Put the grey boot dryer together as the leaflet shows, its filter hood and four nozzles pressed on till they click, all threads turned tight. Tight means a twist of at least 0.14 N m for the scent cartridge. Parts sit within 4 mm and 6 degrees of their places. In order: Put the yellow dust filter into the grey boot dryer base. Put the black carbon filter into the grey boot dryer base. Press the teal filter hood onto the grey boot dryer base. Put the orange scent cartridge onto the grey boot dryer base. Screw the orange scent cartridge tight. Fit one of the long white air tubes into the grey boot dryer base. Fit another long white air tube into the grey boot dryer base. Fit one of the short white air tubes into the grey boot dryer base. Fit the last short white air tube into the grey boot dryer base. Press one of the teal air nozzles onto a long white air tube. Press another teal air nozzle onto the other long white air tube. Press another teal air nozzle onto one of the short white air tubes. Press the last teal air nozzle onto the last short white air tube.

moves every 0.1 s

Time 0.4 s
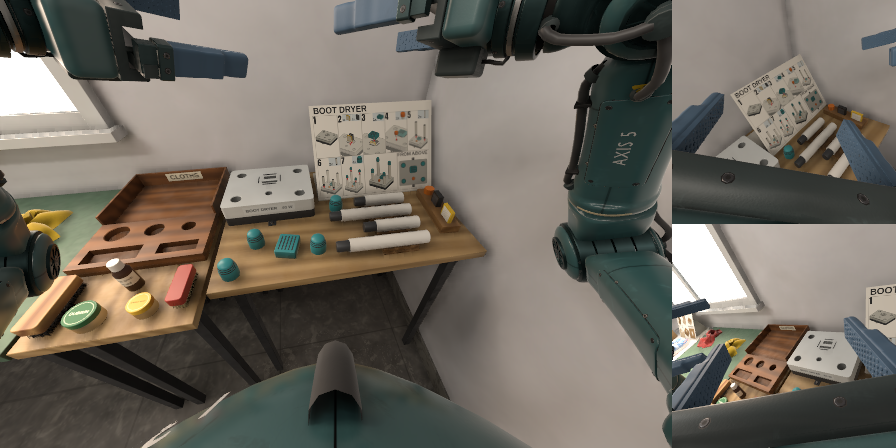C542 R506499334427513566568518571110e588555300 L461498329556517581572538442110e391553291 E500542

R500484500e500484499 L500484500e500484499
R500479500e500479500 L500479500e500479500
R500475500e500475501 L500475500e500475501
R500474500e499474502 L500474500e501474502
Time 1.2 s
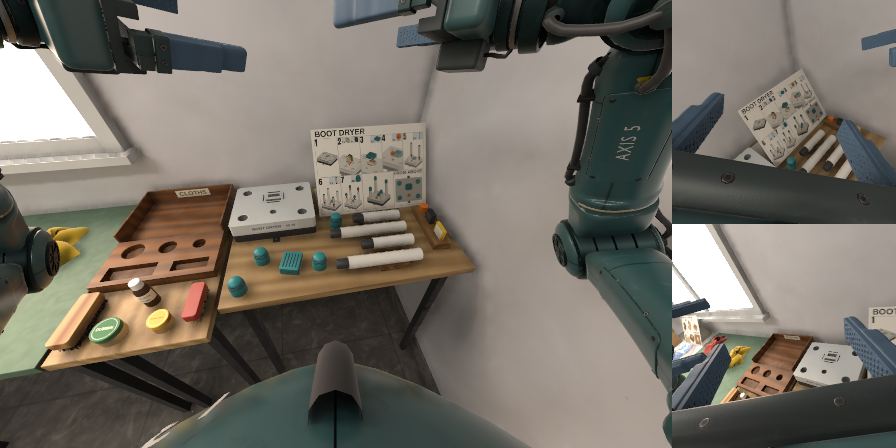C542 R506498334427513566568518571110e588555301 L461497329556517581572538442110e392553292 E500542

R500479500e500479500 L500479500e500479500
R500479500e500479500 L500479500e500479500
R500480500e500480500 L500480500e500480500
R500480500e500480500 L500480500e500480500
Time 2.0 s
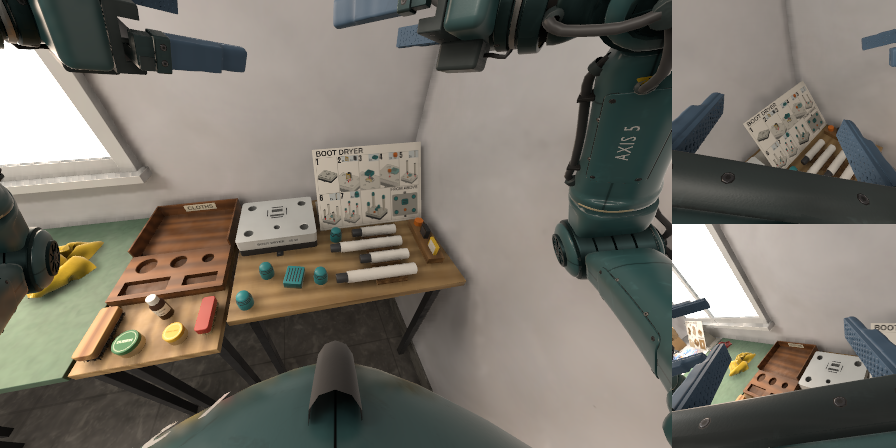C542 R506498334427514566568518571110e588555300 L461497329556517581572538442110e392553292 E500542

R500479500e501479499 L500479500e500479499
R500482500e501481499 L500481500e499481498
R500487500e501486498 L500487500e499486498
R500492500e501492499 L500493500e500493499
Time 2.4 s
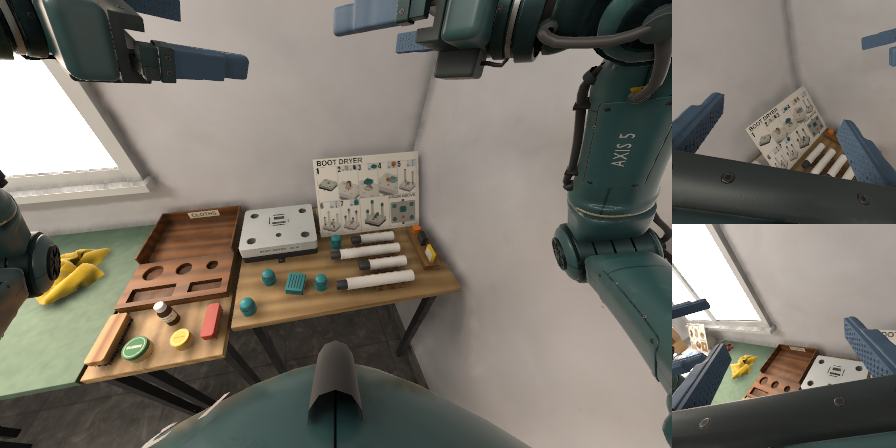C542 R506500334427513567568518571110e588555300 L461499329556517581572538442110e391554291 E500542

Le501497500
L500499500
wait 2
B501500502
B504501510
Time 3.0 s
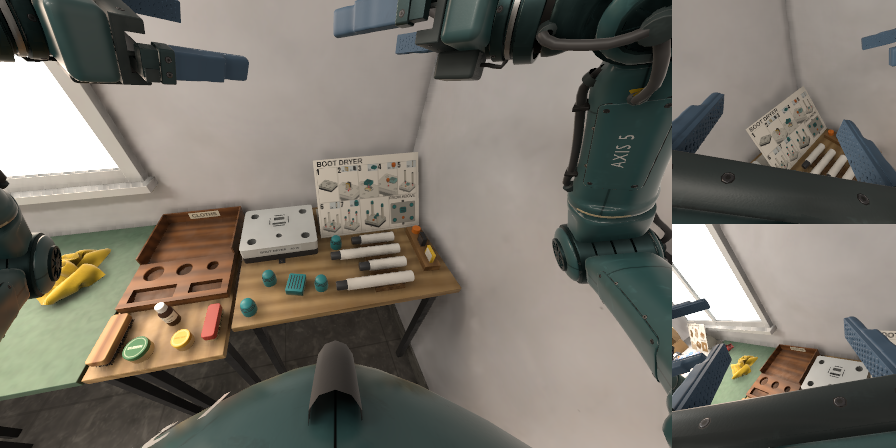C542 R506500334427513567568518571110e588555300 L461499329556517581572538442110e391554291 E500542

B509503523
B514505536
B518506548
B522508558
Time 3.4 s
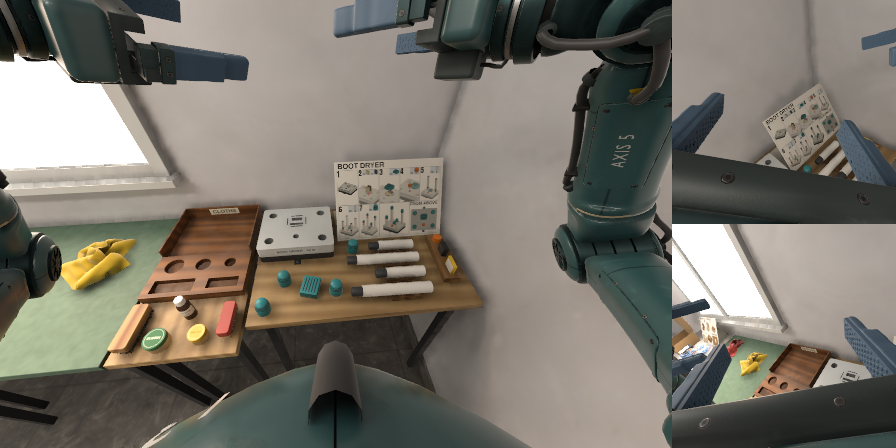C542 R506500333427513566568518571110e586555303 L461499329556517581572538442110e390554290 E500542

R500500500 B525509565
B527510570
B527510573
B527510573
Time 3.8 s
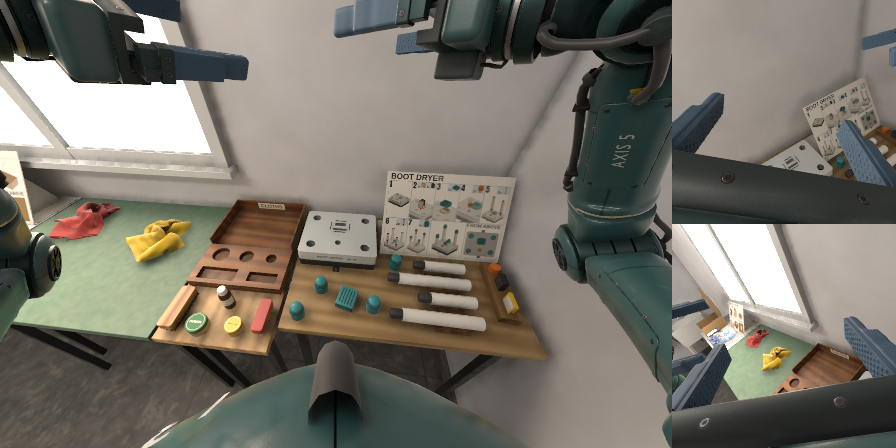C542 R506500333427513566568518571110e588555300 L461499329556517581572538442110e391554291 E500542

B526510570
B524509565
B521507557
B518506547
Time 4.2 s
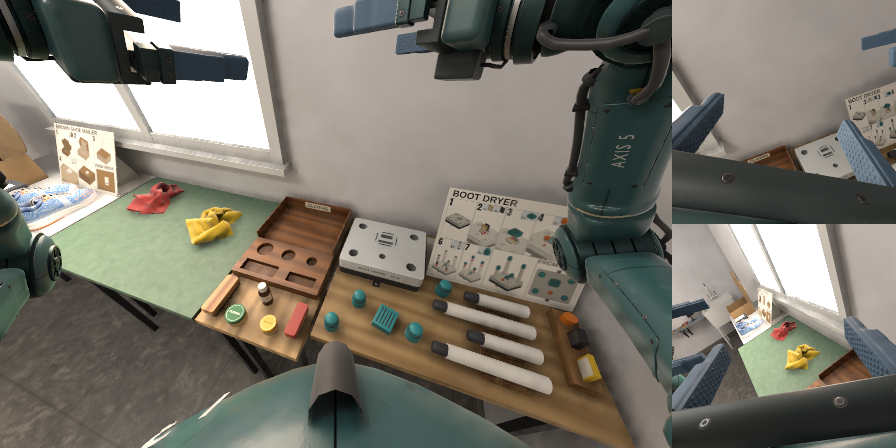C542 R506500334427514566568518571110e589555300 L461499329556517581572538442110e392554291 E500542

B514505535
B508503523
B503501510
hold
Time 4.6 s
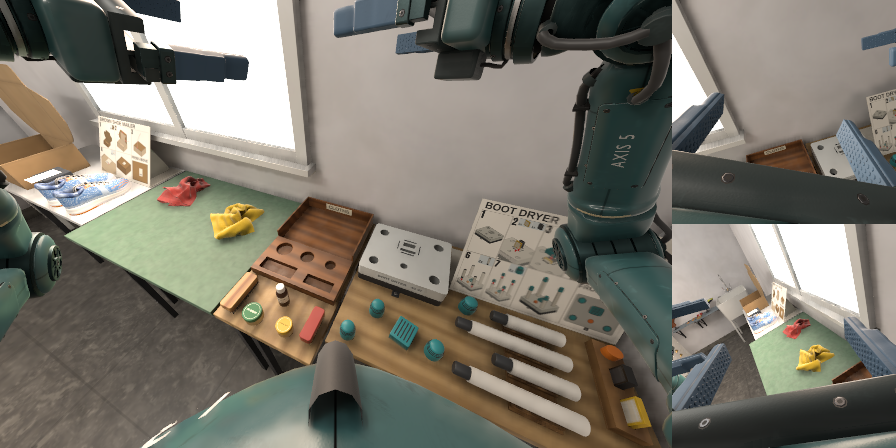C542 R506500334427514566568518571110e589555300 L461499329556517581572538442110e392554291 E500542

hold
hold
hold
hold
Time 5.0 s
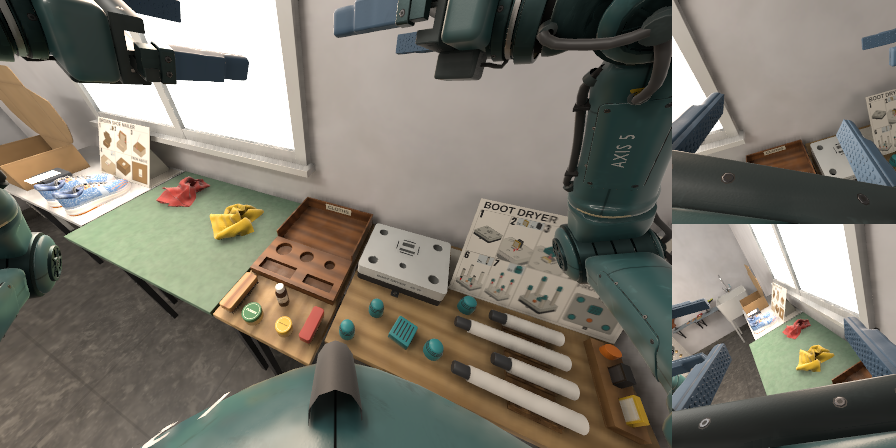C542 R506500333427513566568518571110e588555300 L461499329556517581572538442110e392554291 E500542

hold
E499500
E484504
E455512
E424520
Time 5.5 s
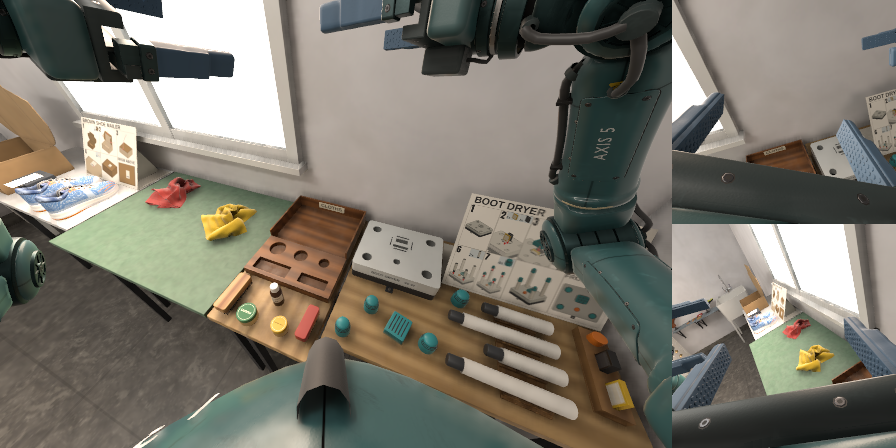C543 R499499334422513561563518576110e583555306 L455499326551517584576538447110e388553284 E496543

E403526
E401526
E419521
hold
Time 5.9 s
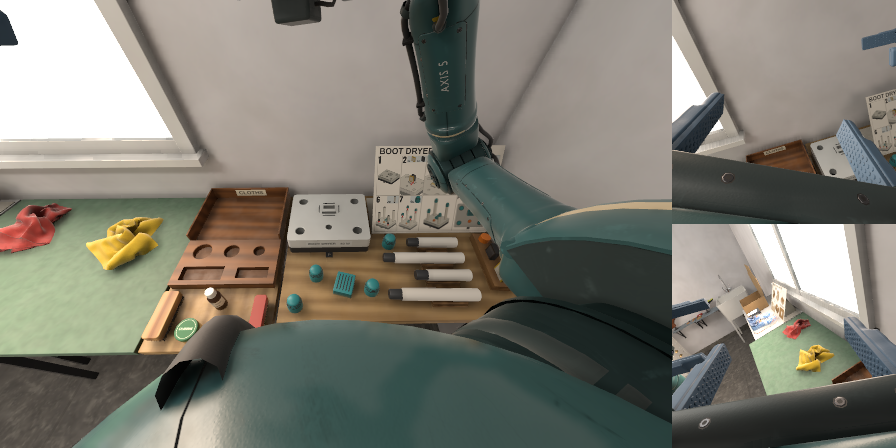C549 R457497328404513526528518594110e545552336 L419496303513517598590538481110e374551238 E473549

hold
hold
hold
hold
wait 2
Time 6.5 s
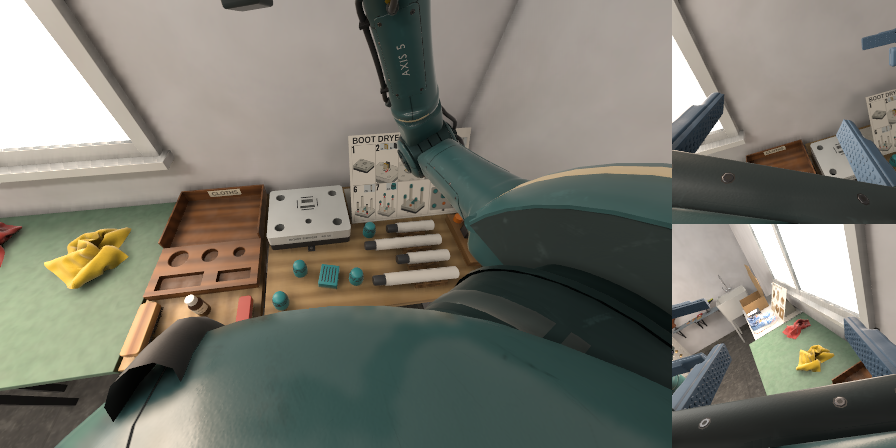C550 R449497325403513518521518596110e537552339 L414496297506517598592538488110e374550229 E468550

hold
R500501499499499500500
R499502498496498501500
R498504497492497502500e503507499
R498506495489495504500e505509497
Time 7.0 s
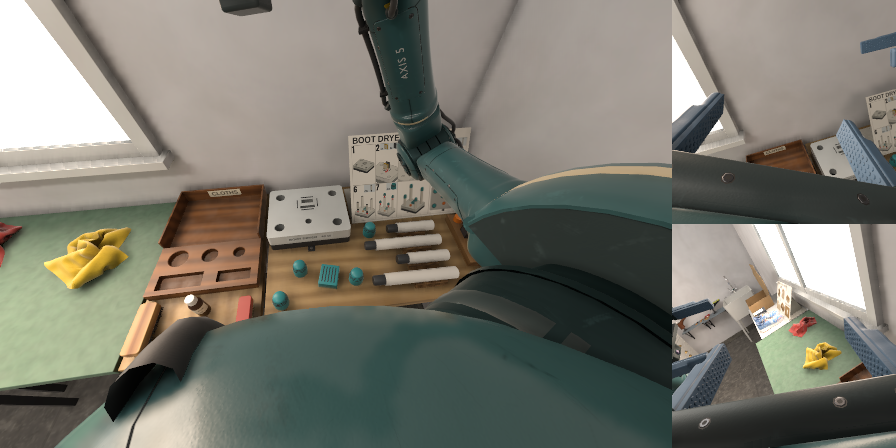C550 R449497324402513515517524595110e537553339 L414496297506517598592538488110e374550229 E468550

R498507494485493504500e508513497
R498507492481492505500e508515496
R498508492477491506500e508519494
R500508491473489507500e510522492
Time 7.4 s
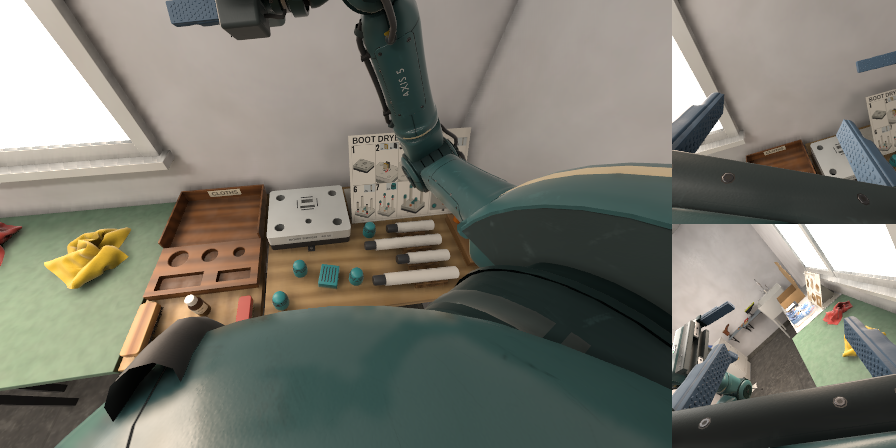C550 R448501321400507500504551586110e541560337 L414496297506517598592538488110e374550229 E468550

R503506492469489508500e512523490
R505504495465488509500e514525488
R508502498461487510500e516526486
R511501503457488510500e517526484
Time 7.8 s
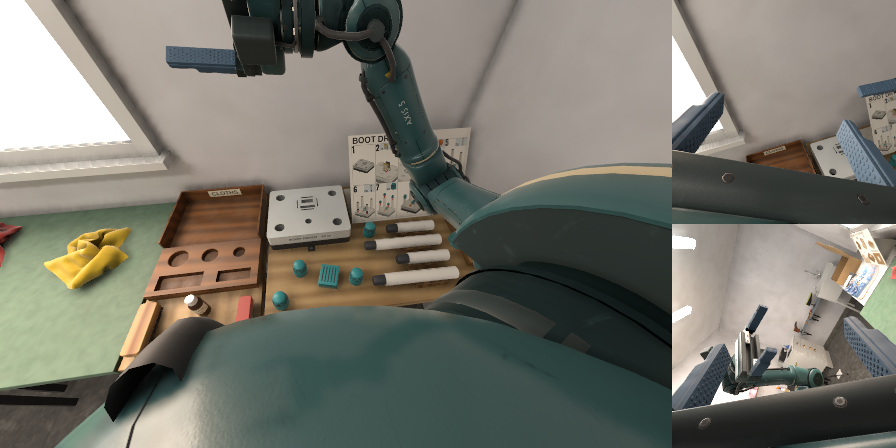C550 R450503319402488482481587546110e547571332 L414496297506517598592538488110e374551229 E468550

R514500510454488510500e519526482
R518499518450488512500e521525479
R522501528447488513500e523524477
R525506537445489514500e525523474
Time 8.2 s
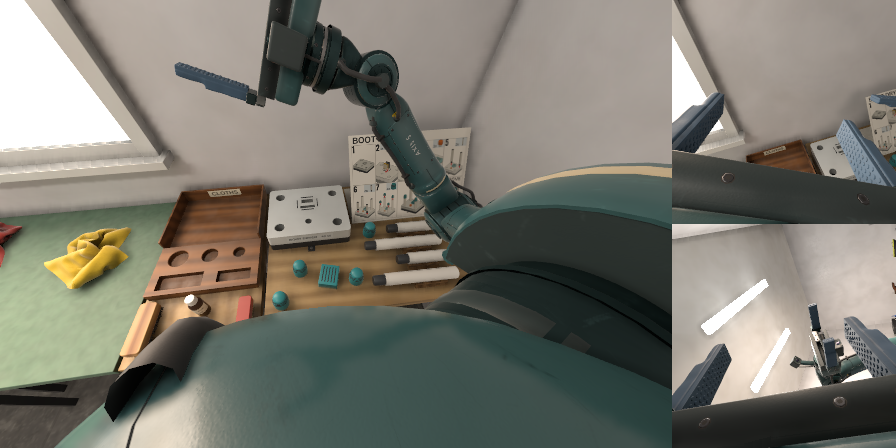C550 R458503327410458486464588469110e556582323 L414496297506517598592538488110e374550229 E468550

R528513547442490515500e526521472
R532522556440492517500e527518470
R536534563440494519500e527516469
R539549567440497521500e525515467
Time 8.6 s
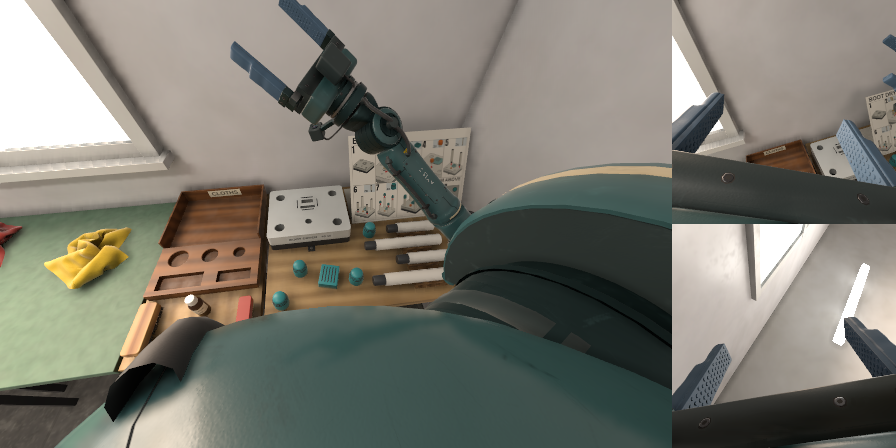C550 R472513351424440524458518411110e568591310 L414496297506517598592538488110e374551229 E468550

R543566569440502522500e521515464
R549581564442506525500e517515459
R556600557443512525500e512516454
R569616547446519525500e508517450
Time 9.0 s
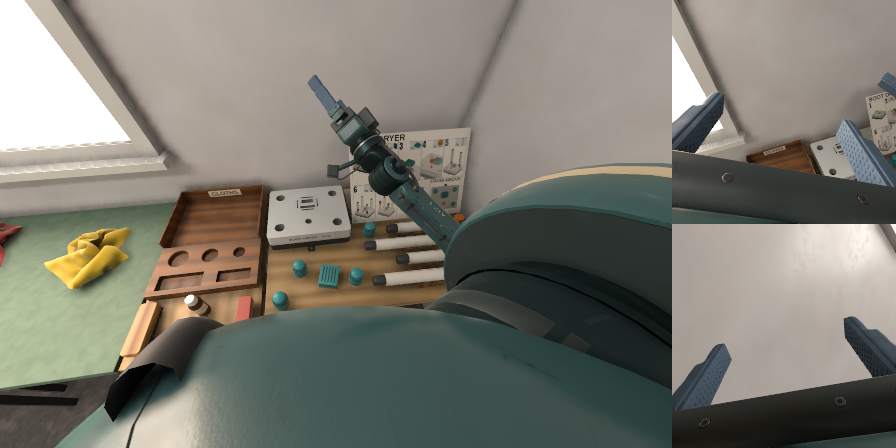C550 R494549379448463577462429441110e576597292 L414496297506517598592538488110e374551229 E468550

R587631534448528523500e507514448
R606635517452536517500e508507451
R615621499457538508500
R611595485461535500500
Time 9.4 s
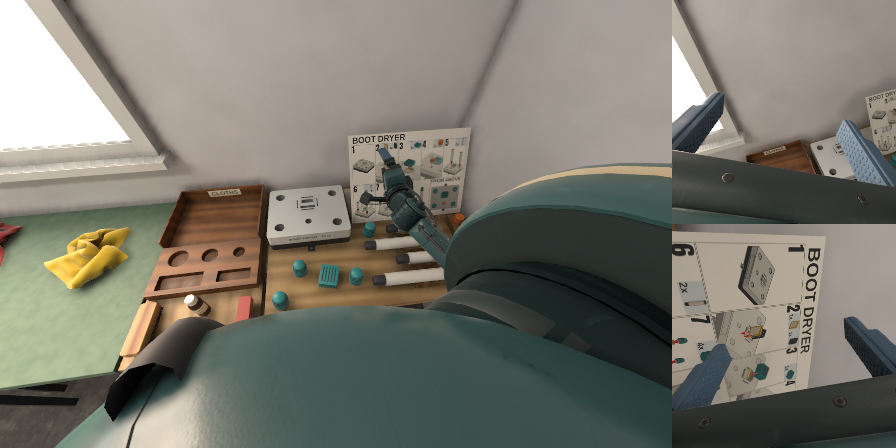C550 R538605387497523597476405521110e581600271 L414496297506517598592538488110e374550229 E468550

R599570476464529496500
R584549472467522494500
R570534469469517494500
R558522469471513495500
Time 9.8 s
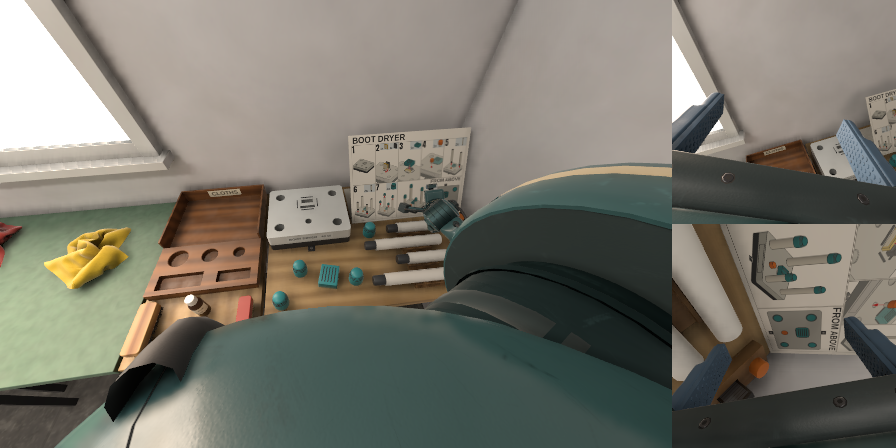C550 R576630374531566569487431571110e590594268 L414496297506517598592538488110e374551229 E468550

R546513469473509497500
R536506470474506499500
R527501472476504500500
R520497474479502501500
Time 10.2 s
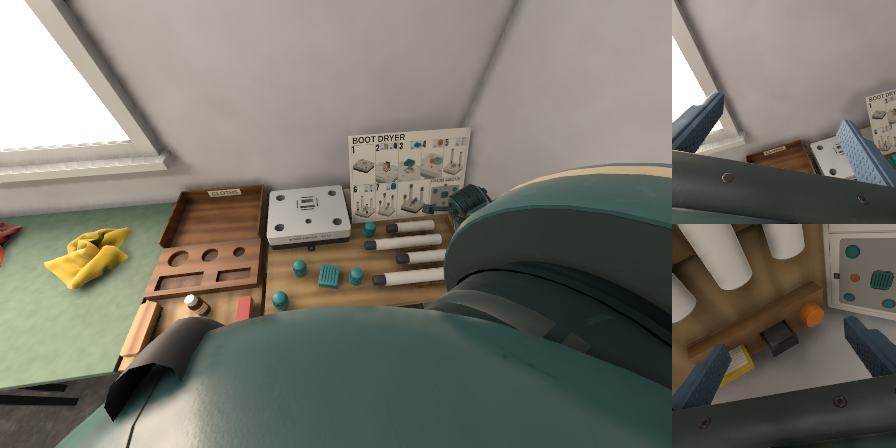C550 R593634361538586535495464593110e596589270 L414496297506517598592538488110e374551229 E468550

R516495476481501502500e512487506
R512494479483500503500e511487506
R508493483486499503500e508490505
R506493486489499503500e506493504
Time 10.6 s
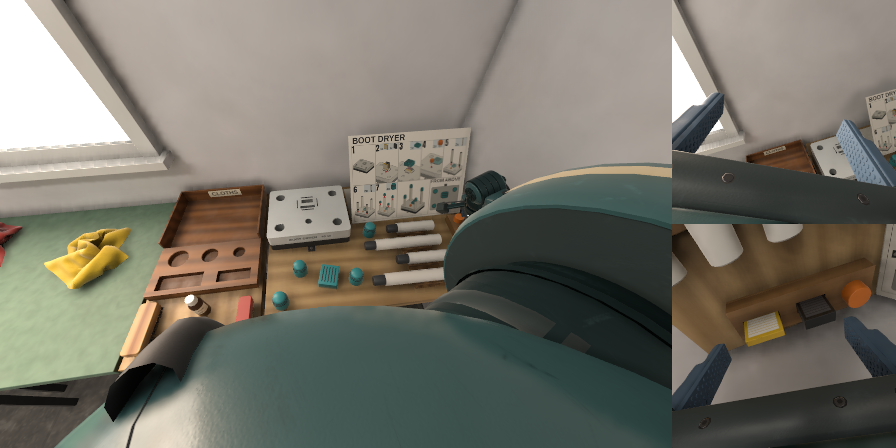C550 R599631351535593512496489599110e601584273 L414496297506517598592538488110e374551229 E468550

R504495488491499502500e505495503
R502496491493500502500e503496503
R501497495496500501500
hold
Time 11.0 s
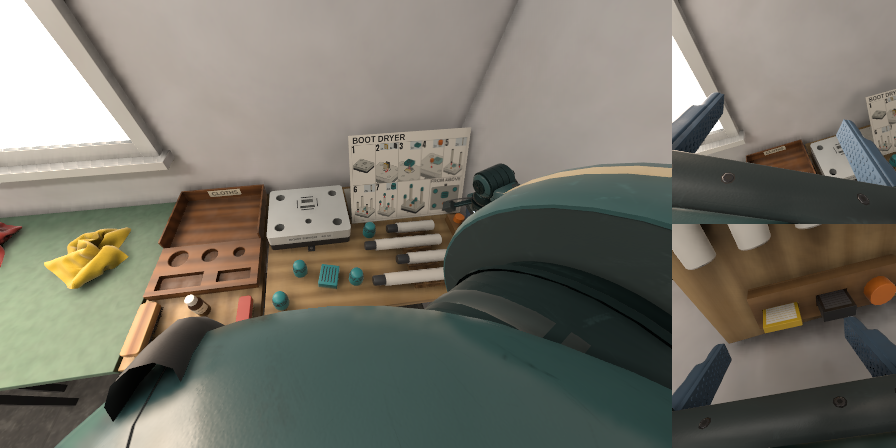C550 R600629347532595502495499600110e602582274 L414496297506517598592538488110e374550229 E468550

R500499499499500500500
R500500500
hold
R500500501501500500460
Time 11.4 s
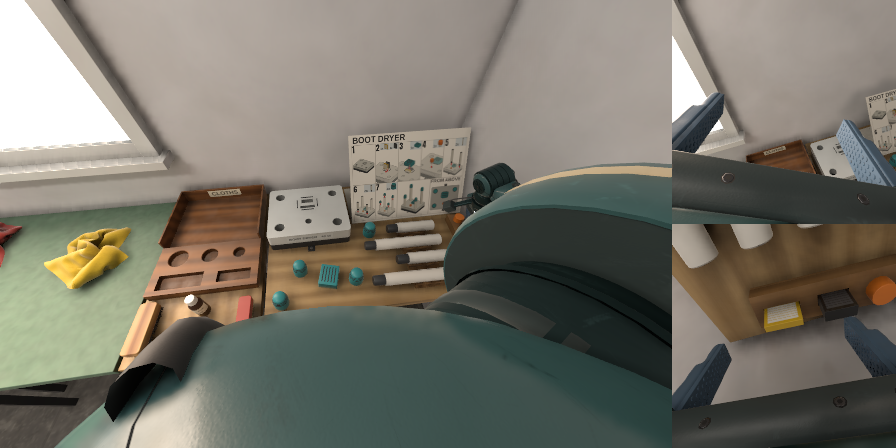C550 R600629347532595501495501600110e602582274 L414496297506517598592538488110e374550229 E468550

hold
R500500499500500500500
hold
R500500500
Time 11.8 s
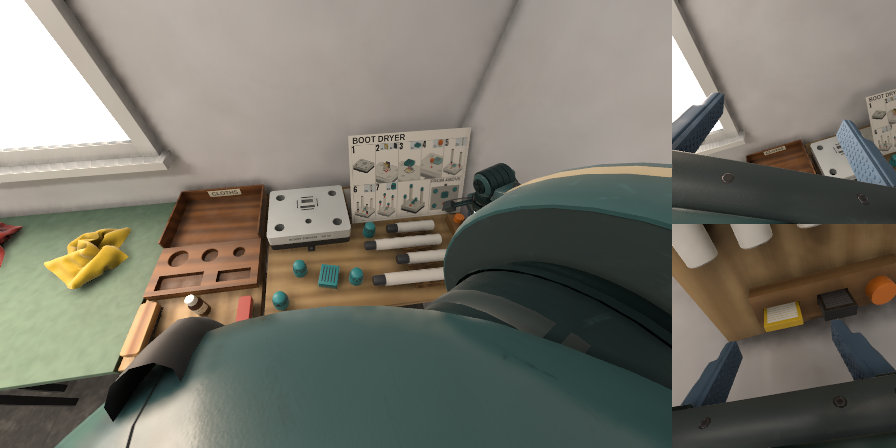C550 R600629347532595502495500600082e602582274 L414496297506517598592538488110e374550229 E468550

hold
hold
R504506500
R509515500
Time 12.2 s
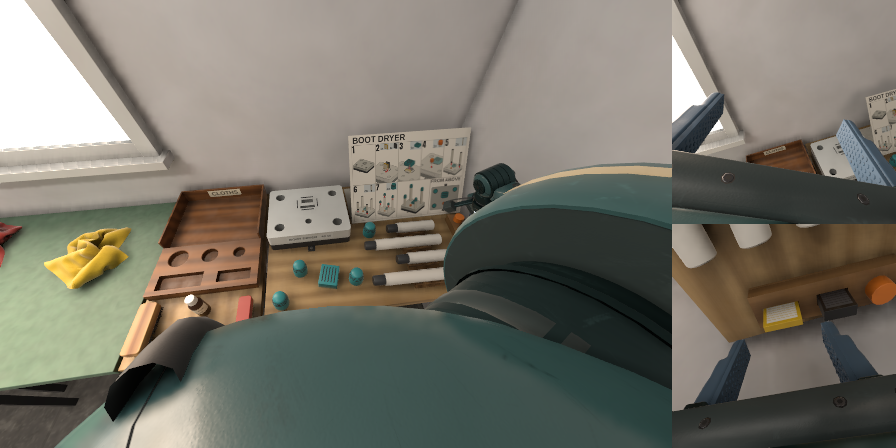C550 R601630347532595502495500600070e602582273 L414496297506517598592538488110e374550229 E468550

R513522499
R515526500
R512524500
R508519500
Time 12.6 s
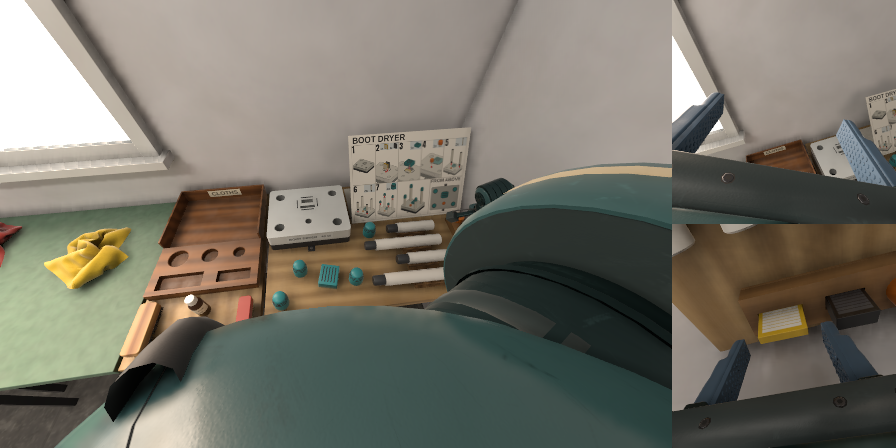C550 R607640347532595501495500600070e601584272 L414496297506517598592538488110e374550229 E468550

R504512500501500500500
hold
hold
R500499500500500500475
